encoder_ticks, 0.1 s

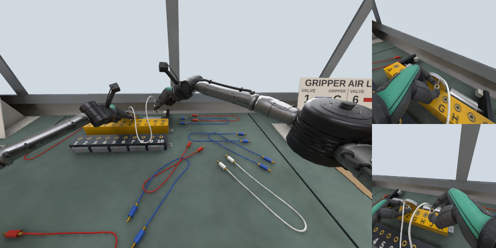R joints 104 13 -92 60 87 -35 64, 718 101 150, 0 69 -72, 100 0 1, 2, tips 14 34 124, 17 58 125, 7 45 63, -11 43 56, -22 42 51. L joints 80 50 -69 89 31 -53 115, 734 236 89, 54 -47 -70, -67 -75 -2, 2, tips 15 -35 124, 16 -60 127, 7 -45 64, -10 -42 57, -22 -42 52. Torso joints 169. Base. Camera 192 -4 426, 81 -4 -58, -4 -100 1
3232,2201,1004,2726,3033,1655,2775,2,14,34,124,17,58,125,7,45,63,-11,43,56,-22,42,51,2954,2617,1264,3064,2404,1445,3351,2,15,-35,124,16,-60,127,7,-45,64,-10,-42,57,-22,-42,52,169,0,0,2048

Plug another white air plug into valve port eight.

3232,2201,1004,2725,3033,1655,2774,0,15,41,122,17,52,123,7,44,63,-10,43,56,-22,42,52,2953,2616,1263,3062,2404,1446,3351,0,17,-46,121,18,-48,123,7,-45,64,-10,-42,57,-22,-42,52,169,0,0,2048
